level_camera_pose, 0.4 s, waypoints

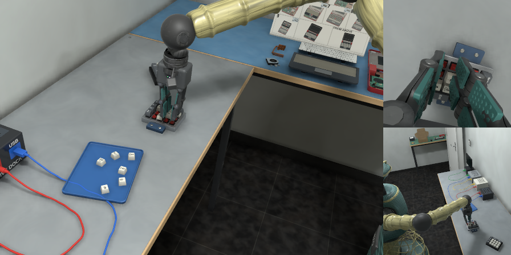R 2 604 891, -1 100 0, -93 -1 36, 20. Camera 670, 6 60 80, 100 -10 0
R501651473499600500407499536020

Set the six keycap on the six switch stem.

R484650437500600500400500498020
